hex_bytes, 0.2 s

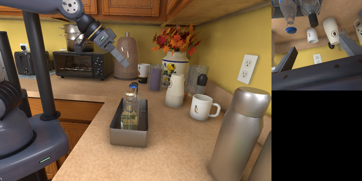R -47 70 511, 68 71 20, -28 -1 96, 100. Camera 1226, 2 34 94, 100 -5 0

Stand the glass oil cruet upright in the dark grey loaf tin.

800800800800800800000
